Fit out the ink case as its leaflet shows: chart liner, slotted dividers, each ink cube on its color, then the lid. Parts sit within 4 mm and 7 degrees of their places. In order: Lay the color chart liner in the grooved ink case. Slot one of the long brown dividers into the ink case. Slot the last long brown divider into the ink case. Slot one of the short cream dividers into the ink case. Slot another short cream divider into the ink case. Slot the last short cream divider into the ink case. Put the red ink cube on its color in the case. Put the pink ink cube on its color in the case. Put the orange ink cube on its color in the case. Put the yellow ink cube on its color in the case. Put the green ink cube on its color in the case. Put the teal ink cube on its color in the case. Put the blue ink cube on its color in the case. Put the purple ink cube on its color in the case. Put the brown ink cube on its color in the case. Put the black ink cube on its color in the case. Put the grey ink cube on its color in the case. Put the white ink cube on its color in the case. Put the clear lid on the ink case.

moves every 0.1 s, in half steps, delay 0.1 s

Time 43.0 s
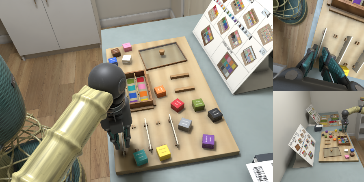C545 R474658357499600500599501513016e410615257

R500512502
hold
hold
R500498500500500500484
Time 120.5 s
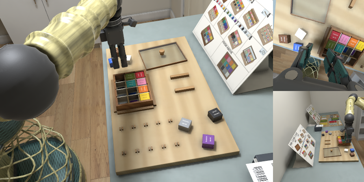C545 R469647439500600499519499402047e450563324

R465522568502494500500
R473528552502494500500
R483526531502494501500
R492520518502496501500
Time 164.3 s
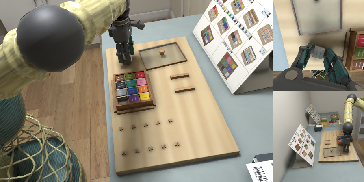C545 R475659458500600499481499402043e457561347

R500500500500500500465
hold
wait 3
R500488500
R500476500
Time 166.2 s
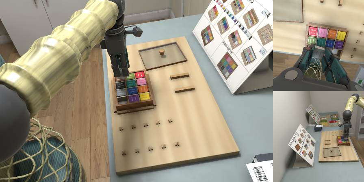C545 R474643416500600500500500400032e441566305

R497520418498486500500
R499524433498486500500
R498524457498488500500
R499520478498492500500
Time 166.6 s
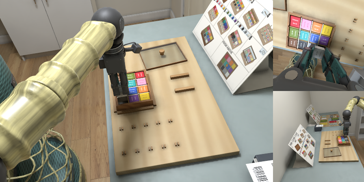C545 R473647400500600500510500401032e434575289

R500512492
hold
hold
R499500502
hold
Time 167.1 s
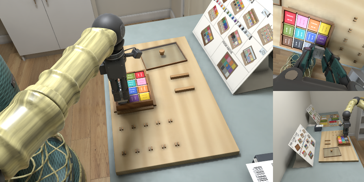C545 R473649398500600499513499401032e433578286

hold
R500500500
R500504500500498500500
R500508502e503508495
R499508502e503508495
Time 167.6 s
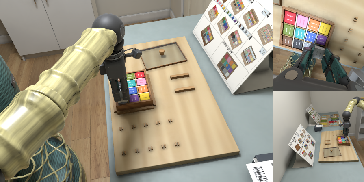C545 R473650398500600499513499401032e433578286

R500508500500500498500e501506498
R500508500
R499508502
R499508502
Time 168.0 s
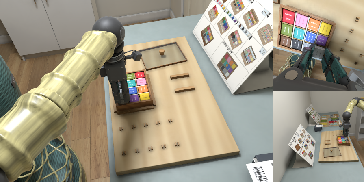C545 R473652398501600499514499401032e434579286

R500508500
R500510500
R500510500
R500508500
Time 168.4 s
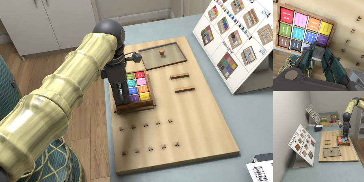C545 R473654398501600499514499401032e434580286

R498508500500500500510
hold
hold
hold
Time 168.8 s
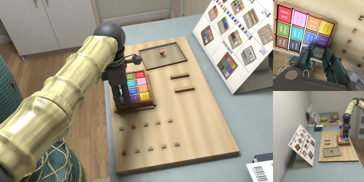C545 R473656398500600499514499401042e435581286

hold
hold
R500492502
R503482505500500500493
R512472524
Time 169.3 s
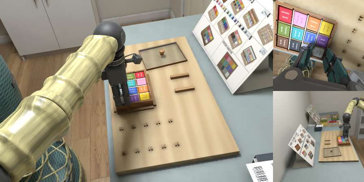C545 R473655398500600499514499401043e434580286

R525466545500498500500
R539470571500496500500
R549476585500496500500
R553484592
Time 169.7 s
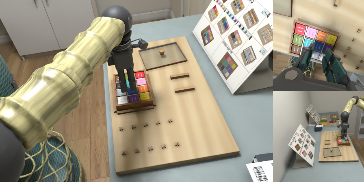C545 R480648410500600499516499401036e439574295

R553490594502496500500e551480595
R553494594e549488593
R555498594502496500500e545490596
R553502594500496498500e543494597
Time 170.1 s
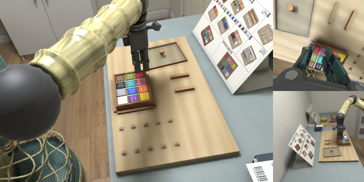C545 R492646429500600499518499402036e450568316

R553506594501496498500
R553510592501496498500
R554514590
R548520583502496500500
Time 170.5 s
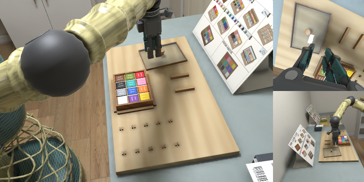C545 R504648450500600499521499402036e459568338

R538524567502496500500
R525524544501498498500
R514520525501498498500
R507512511
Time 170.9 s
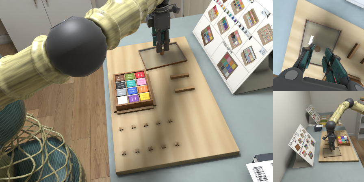C545 R511653462499600499523499403036e465571354

hold
hold
hold
hold
R500512500
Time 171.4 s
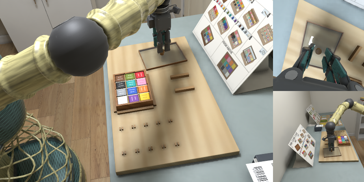C545 R511654463500600500523500403036e465572355

R500522500
R500526500
R498520500
R498514500
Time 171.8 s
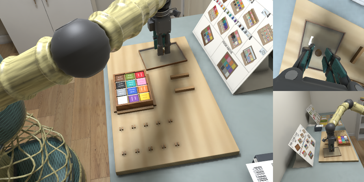C545 R512658463500600499523500403036e466574355

R500508500
hold
hold
R500498500500500500464
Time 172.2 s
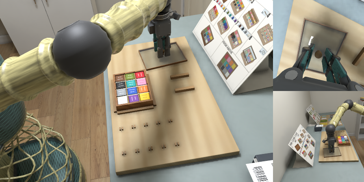C545 R511660463500600500523500403036e467575355

hold
hold
R498500500
hold
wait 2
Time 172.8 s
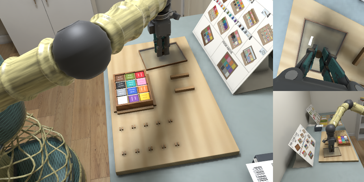C545 R511660463500600500523500403018e467575355

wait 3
R500488502
R500476502
R498460500
R497450497500498500500
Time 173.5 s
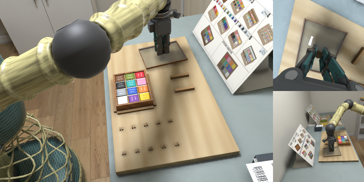C545 R512657463500600500523500403018e466574355

R486448477500486500500
R471454455500472500500
R461464439500460500500
R457476432498450500500
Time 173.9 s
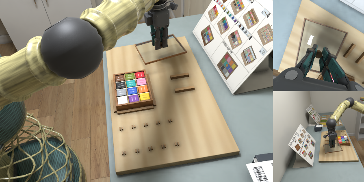C545 R508647458500600500534500406018e463570348

R457486430498446500500
R456490428499446502500
R456494426499446502500
R456498426500446502500
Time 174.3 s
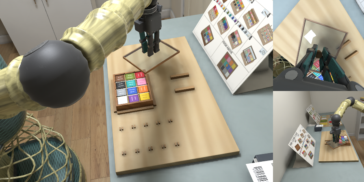C545 R499643443501600500567499426018e458571331

R454504429500446502500e478532417
R454508427498446500500e477536421
R457512430498446500500
R460514435499446502500
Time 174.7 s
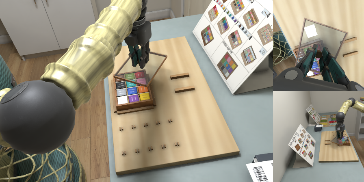C545 R489644427501600500591499458018e453577313

R467520446499446502500
R474524459498448500500
R484520475498456500500
R491514488498466500500
